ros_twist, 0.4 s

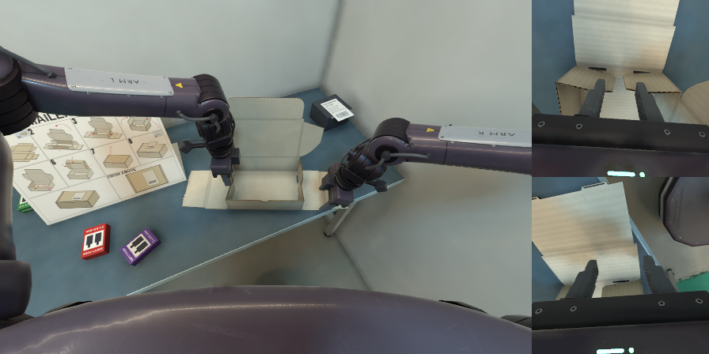R 432 -180 841, 10 23 -97, -99 12 -7, 60. L 490 112 878, 1 -1 -100, 100 -1 1, 40. Base. Head 0 56. Camera 120 -3 1420, 56 0 -83, 0 -100 0

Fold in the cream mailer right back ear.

right_twist: {linear: {x: 0.090, y: -0.119, z: 0.046}, angular: {x: -0.41, y: -0.07, z: -1.27}}
right_gripper: {position: 0.060}
left_twist: {linear: {x: 0.000, y: 0.001, z: 0.000}, angular: {x: 0.00, y: 0.00, z: 0.00}}
left_gripper: {position: 0.044}
cmd_vel: {linear: {x: 0.000, y: 0.000}, angular: {z: 0.000}}
head: {pan: 0.00, tilt: 0.00}
